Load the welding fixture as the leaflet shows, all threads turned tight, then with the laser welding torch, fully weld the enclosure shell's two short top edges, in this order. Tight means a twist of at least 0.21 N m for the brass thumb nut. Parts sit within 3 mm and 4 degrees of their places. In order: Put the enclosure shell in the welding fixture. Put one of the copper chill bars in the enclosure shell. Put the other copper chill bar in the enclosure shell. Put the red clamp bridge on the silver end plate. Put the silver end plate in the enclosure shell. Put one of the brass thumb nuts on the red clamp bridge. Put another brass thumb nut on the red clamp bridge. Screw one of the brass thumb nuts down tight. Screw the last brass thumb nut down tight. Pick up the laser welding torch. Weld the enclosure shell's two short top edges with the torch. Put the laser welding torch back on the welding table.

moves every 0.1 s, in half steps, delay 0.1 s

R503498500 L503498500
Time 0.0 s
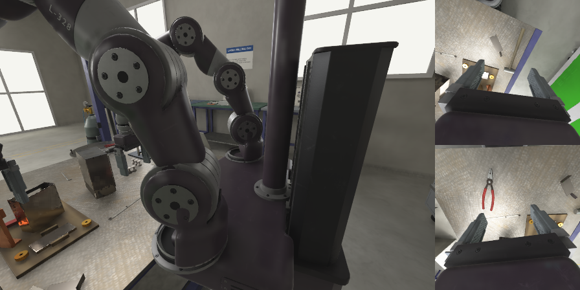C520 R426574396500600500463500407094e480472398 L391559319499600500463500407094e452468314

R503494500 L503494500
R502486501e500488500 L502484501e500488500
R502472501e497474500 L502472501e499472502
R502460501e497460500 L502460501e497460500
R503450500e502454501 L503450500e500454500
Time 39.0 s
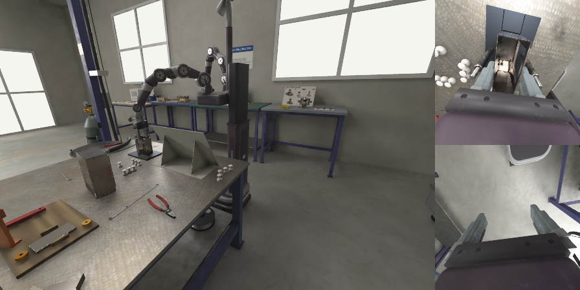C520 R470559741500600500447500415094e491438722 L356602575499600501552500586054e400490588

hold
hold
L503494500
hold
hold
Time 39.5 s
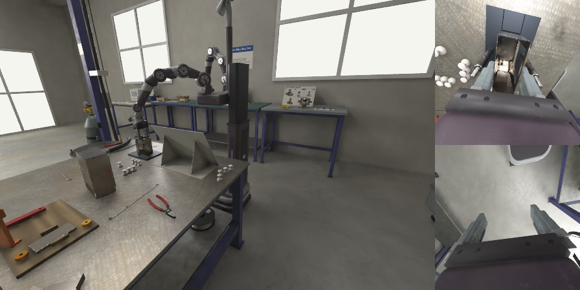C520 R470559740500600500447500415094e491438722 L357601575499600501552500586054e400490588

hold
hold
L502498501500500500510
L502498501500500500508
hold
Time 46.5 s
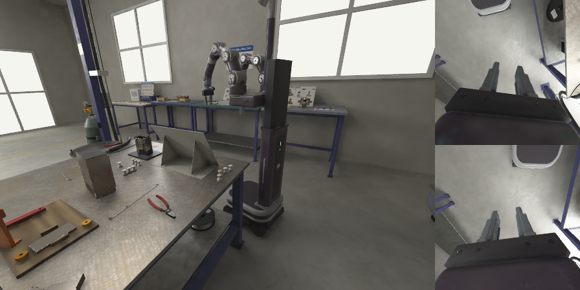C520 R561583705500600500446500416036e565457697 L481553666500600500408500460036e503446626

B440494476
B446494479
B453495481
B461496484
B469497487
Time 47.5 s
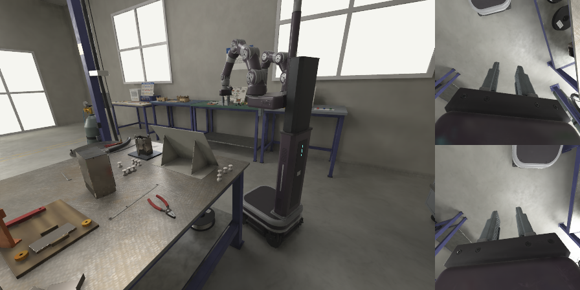C520 R600583682500600500437500422036e607457671 L516554652500600500405500470036e538446607

B467504488
B455505485
L508492488 B446507482
B439508479
B435509477
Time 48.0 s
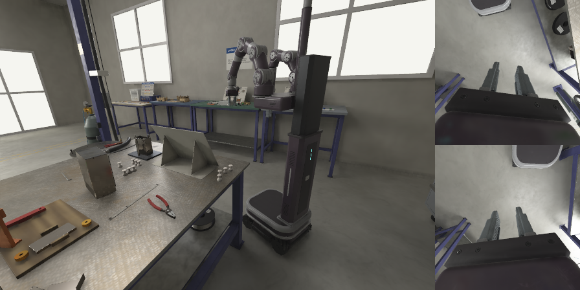C520 R619583661500600500433500426036e624456650 L534553635500600500403500476036e552445590

B433509476
B434509476
B437508478
B443507480
B451506483
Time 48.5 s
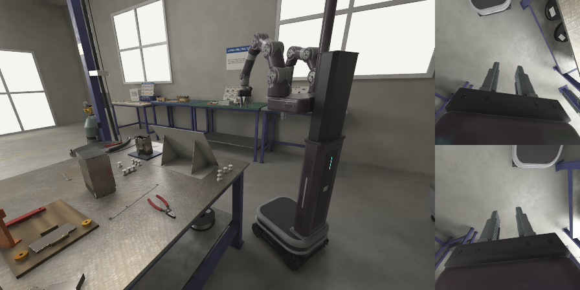C520 R641583633500600500427500431036e643457625 L554553614500600500401500483036e567446571

B462505486
B473503491
B486501495
B493503499
B492509500
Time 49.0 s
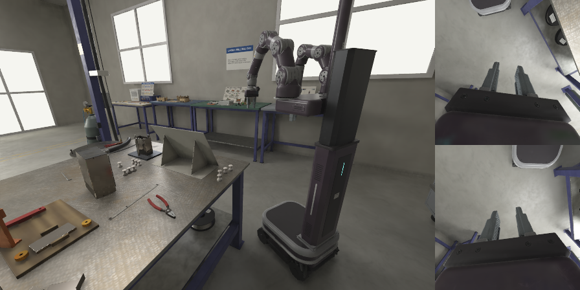C520 R651583619500600500425500434036e655457608 L563553603500600500401500486036e576446557

B483517501
B474525501
B466532501
B460538501
B455543501
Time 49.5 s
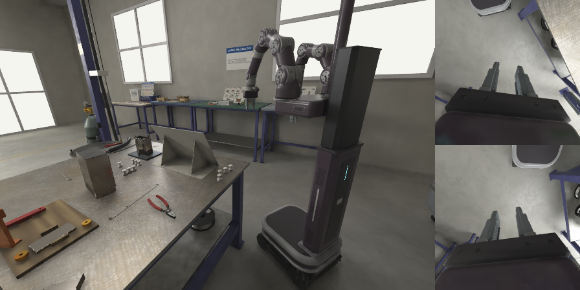C520 R645583600500600500425500434036e649456589 L558553584500600500401500486036e571445537

B452546501
B451547501
B452546501
B454544501
B457541501
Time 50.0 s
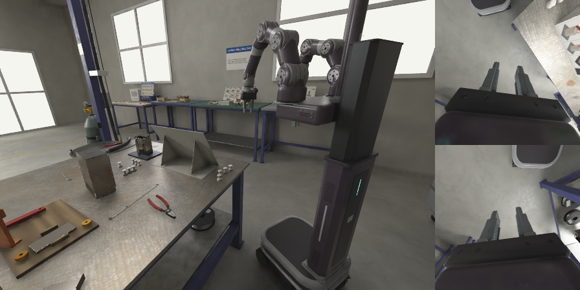C520 R636583567500600500425500434036e641457556 L549553551500600500401500486036e563446504

B463536501
B470529501
B478521501
B487512501
hold
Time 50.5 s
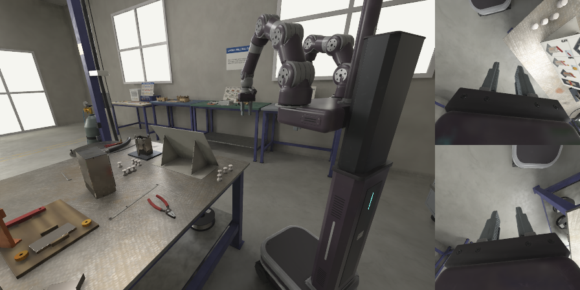C520 R631582547500600501426501433036e636457537 L543553531500600500401501485036e558446485

hold
hold
hold
hold
hold
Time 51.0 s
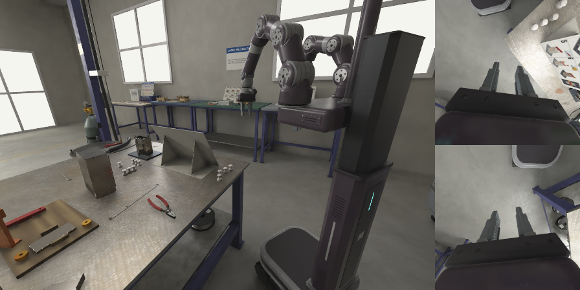C520 R631583548500600500426500433036e636457537 L544553532500600500401500485036e558446485

hold
hold
hold
B499503500
B496509501
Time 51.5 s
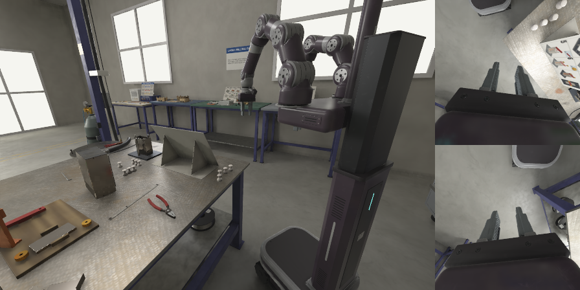C520 R631583548500600500426500433036e635457536 L544553532500600500401500485036e557446485

B492518503
B489526504
B486534505
B483541506
B480547507
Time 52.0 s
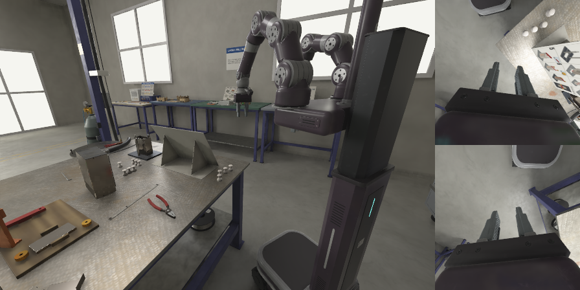C520 R620583536500600500427500432036e625457524 L533553518500600500401500484036e547445471

B478553507
B476558508
B474562509
B472565510
B471567510
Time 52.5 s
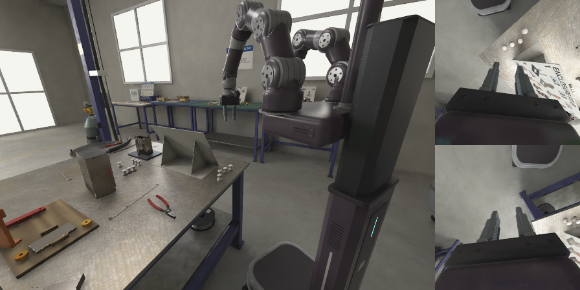C520 R598583509500600500429500430036e603457498 L511553489500600500402500481036e527446442

B471568510
B471568510
B472567509
B473565509
B474561509
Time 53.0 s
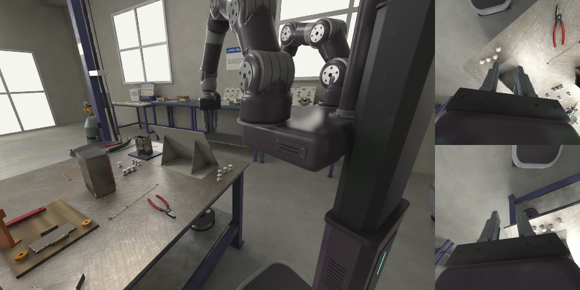C520 R573583478500600500431500428036e578457467 L487553454500600500403500478036e505446409

B475557509
B478552507
B481546506
B483540506
B486533505
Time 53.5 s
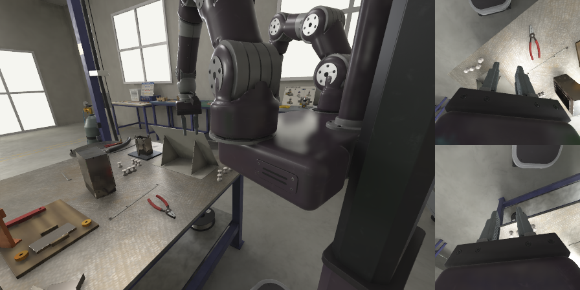C520 R556583455500600500433500426036e564457447 L471553430500600500403501475036e491446387

B490525504
B493516502
B496508501
B498505500
B497508499
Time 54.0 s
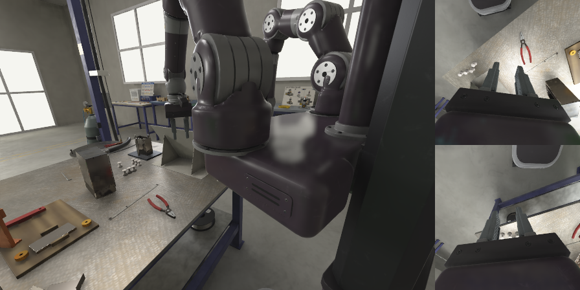C520 R550583446500600500434500425036e556457436 L465553420500600500403500474036e484446375

B495515497
B492522496
B489530494
B485537493
B483544492
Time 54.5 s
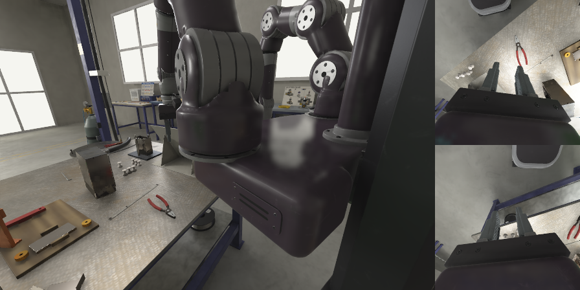C520 R545583435500600500432500426036e550456424 L459553410500600500403500476036e477445365

B481549492
B480554490
B478559489
B477563489
B475566489
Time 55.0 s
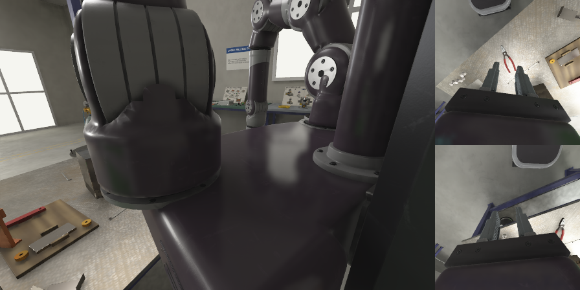C520 R531583410500600500430500429036e536457398 L444553388500600500402500479036e461446342

B474568488
B474570487
B474571487
B474570487
B474569488
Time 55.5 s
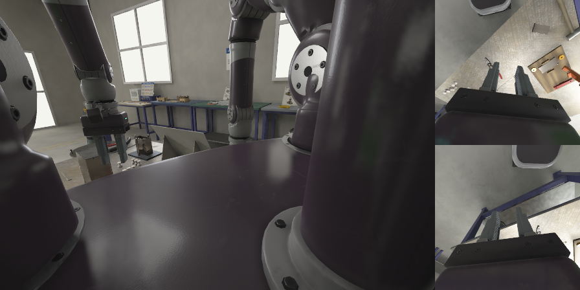C520 R513583378500600500427500432036e517457367 L425553360500600500401500484036e440446314

B475567488
B476564489
B478560489
B479556490
B481551491
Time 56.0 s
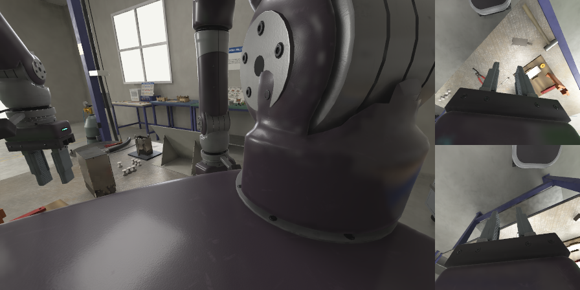C520 R495583351500600500424500435036e499457340 L407553337500600500401500488036e420446290

B483546492
B485540493
B487533494
B490525495
B493518497
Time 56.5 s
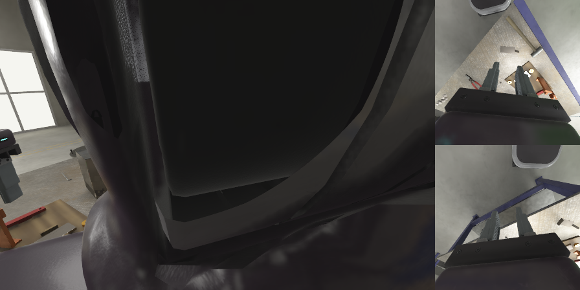C520 R483583335500600500422500437036e488457324 L395553322501600500400501490036e407446276

B496510498
B499505499
B500507496
B500515492
B499524487
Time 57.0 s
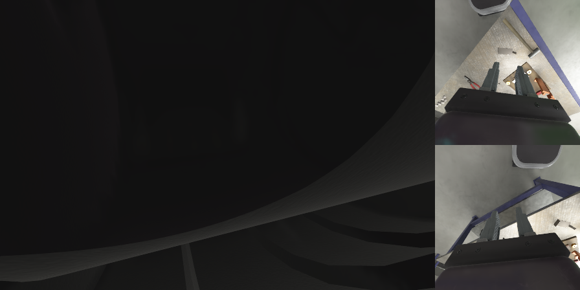C520 R482583332500600500422500438036e485457320 L393553321500600500400500492036e403446273

B499533482
B499542477
B499550473
B499556469
B499561466
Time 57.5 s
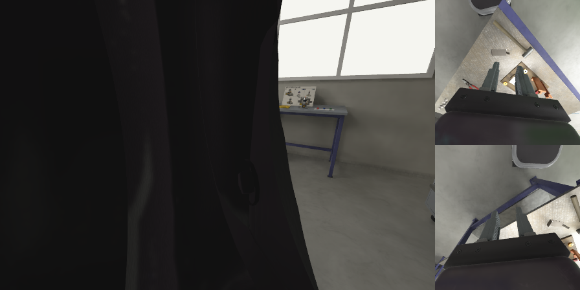C520 R470583320500600500417500445036e472457308 L380553316500600500400500500036e387446268

B499566464
B499570462
B500573461
B500574460
B500573460
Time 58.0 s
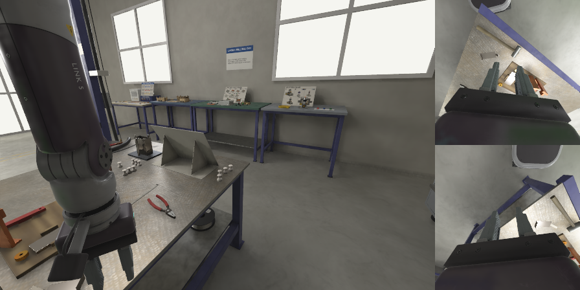C520 R449583303500600500410500457036e450457291 L360553312500600500401500514036e361446263

B499572460
B499570462
B499566464
B500561467
B499555470
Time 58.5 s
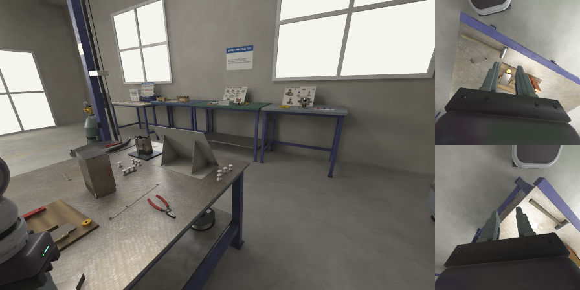C520 R427583290500600500405500469036e427457278 L340553310500600500404500527036e335446262

B499548474
B499540478
B499532482
B499523487
B500514492
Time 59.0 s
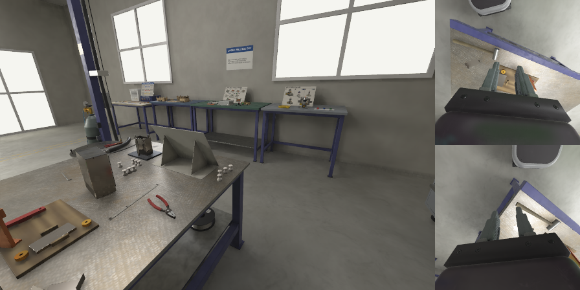C520 R414583283500600500403500477036e413457272 L329553311501600500406501534036e320446263

B501507497
B504507496
B509514492
B515523486
B520532480
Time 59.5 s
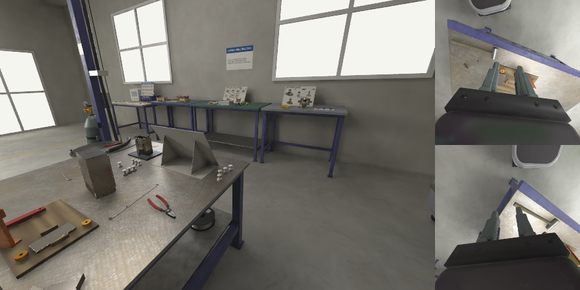C520 R411583285500600500402500479036e408457273 L327553314500600500407500537036e315446267

B525541475
B530548472
B534552469
B536556466
B537558464
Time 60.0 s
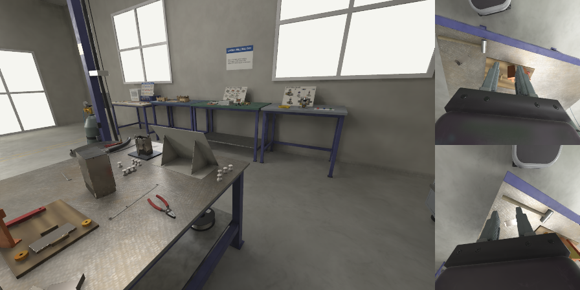C520 R395583295500600500401500490036e391457283 L314553333500600500411500546036e298446287

B538560463
B538559464
B537556466
B534552468
B530547471
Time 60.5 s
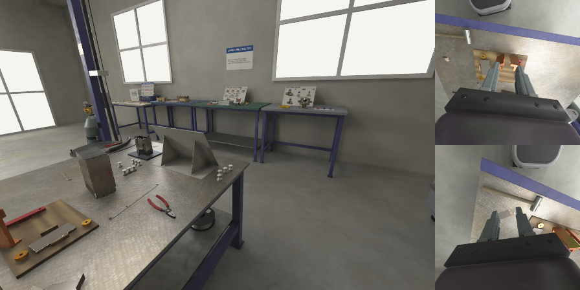C520 R377583309500600500400500502036e373457297 L302553357500600500418501557036e280446313

B526541475
B521534480
B515525486
B509515491
hold
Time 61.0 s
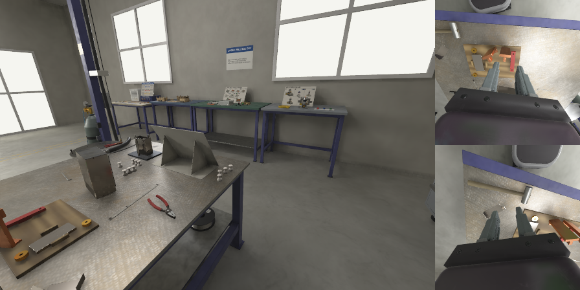C520 R368583317501600500400501509036e364457306 L296553370501600499422501562036e272445327

hold
hold
hold
hold
hold
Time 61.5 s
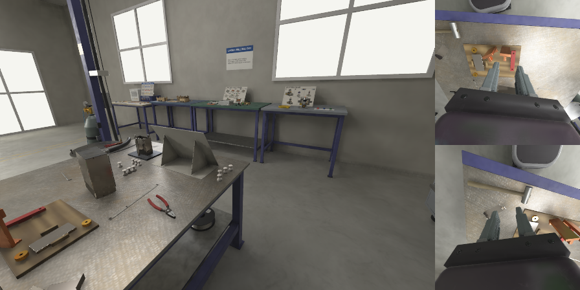C520 R369583316500600500400500509036e364457306 L297553369500600500422500562036e272446327

hold
hold
L500500497
L502510501
L505522507
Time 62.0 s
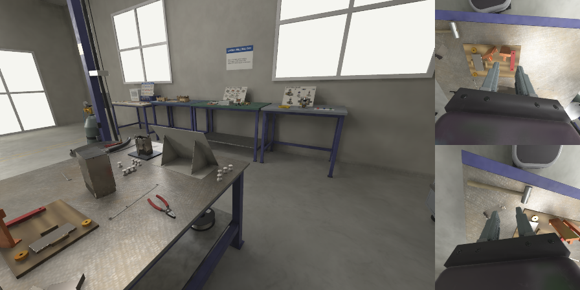C520 R369583316500600500400500509036e363457306 L297554370500600500422500562036e273446328

L511546512500498500500
L518568519
L524588524501496498500
L526598528
L525596527503496500500
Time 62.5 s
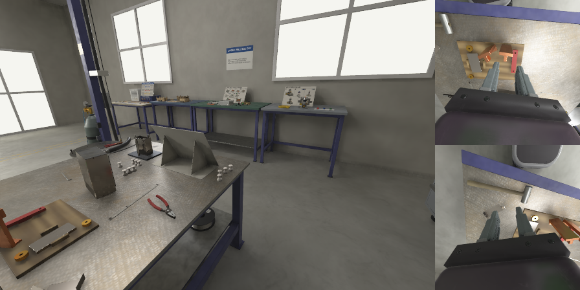C520 R369583317500600500400500509036e363457306 L302570374500600499421501561036e277457335

L520582523
L514558515
L508534509501498498500
L503514503
L500504500
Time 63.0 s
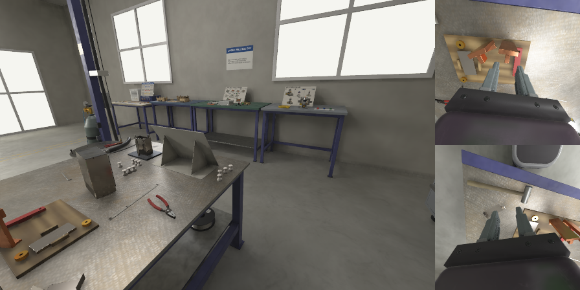C520 R369583317500600500400500509036e363457306 L306586379500600499419500559036e283474342

hold
hold
hold
L498502499
L500510497
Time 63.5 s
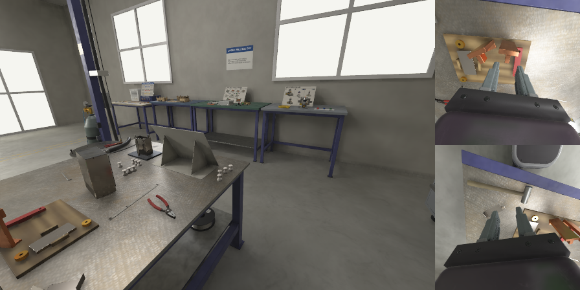C520 R369583317500600500400500509036e363457306 L306587379500600500419500559036e283474342

L500520497
L500528497
L500536500503500500500
L500540500
L500538497
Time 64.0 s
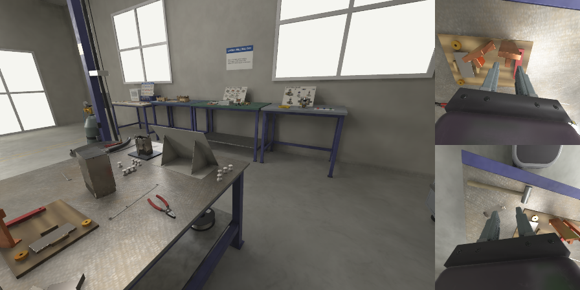C520 R369583317500600500400500509036e363457306 L306595379500600501419500559036e284481344

L500532497
L498522499
L498512499
hold
L497500497
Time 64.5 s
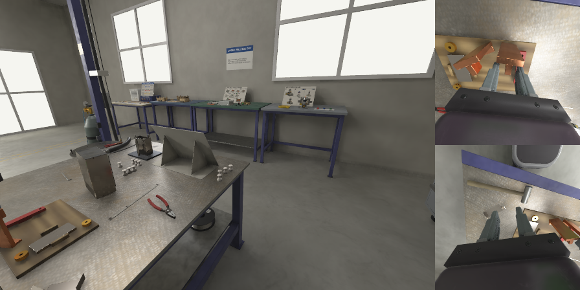C520 R369583317500600500400500509036e363457306 L306601379500600501419499559036e285486344

L498498499500500500464
hold
hold
hold
hold
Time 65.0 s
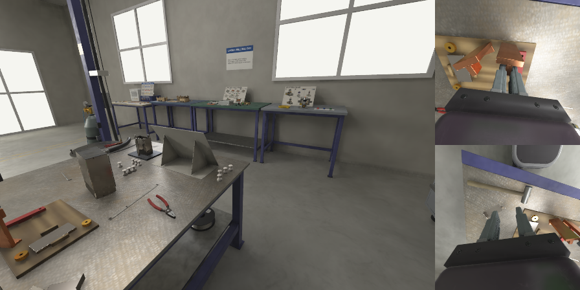C520 R369583317500600500400500509036e363457306 L306601379500600501419500559012e285486344

hold
L498488499
R497498500 L498474499
R491498508 L500444500
R481500516 L498420499
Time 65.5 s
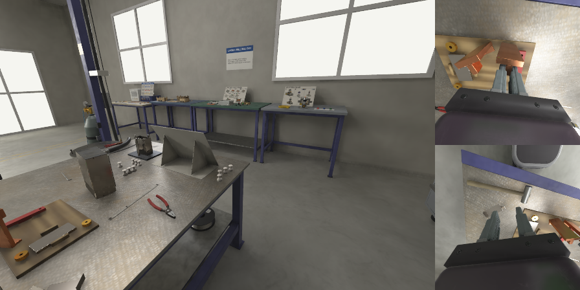C520 R368583318500600500400500509036e363457306 L306596379500600501419499559012e284482344

R464502535 L497396497
R450502555 L497388497
R436502571 L494386498500504500500
R426504582 L487396494500508500500
R421506585 L466412487498518499500
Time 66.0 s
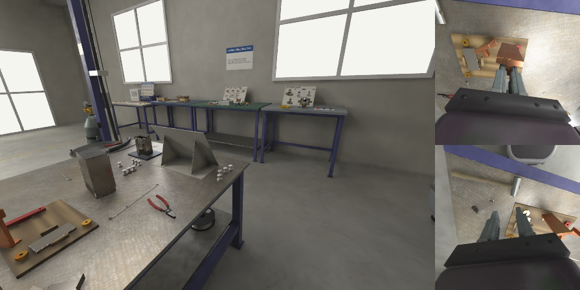C520 R355584333501600500400501509036e351460314 L305571378500600501421499561012e280462337

R421504585502498501500 L445432478498528499500
R423504586 L420456468499542502500
R423504586 L404470462499552502500
R421504585 L395478457496558502500
R424504585 L392478457497560500500
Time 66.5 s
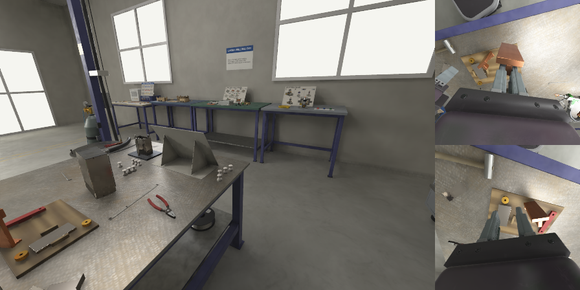C520 R335586355501600499400501508036e335467321 L285561371501600501450499586012e267448331

R429504579 L390480455499560502500
R438504568 L392480457499558502500
R457502550 L393480455497558503500
R473502532502498501500 L395480457499558502500
R487500515 L402482457499556502500
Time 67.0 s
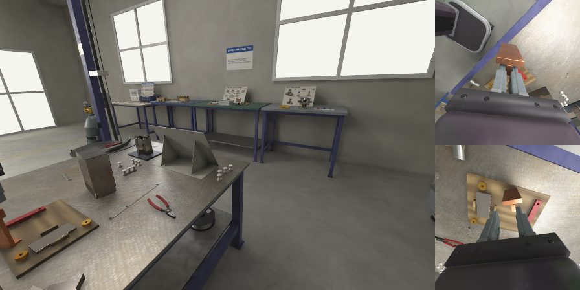C520 R321587371500600499400500508036e327476326 L256557361502600501500499600012e251440324

L414482462499550502500
L434486469499538502500
L456488480499524502500
L479490490500512503500
L493492496
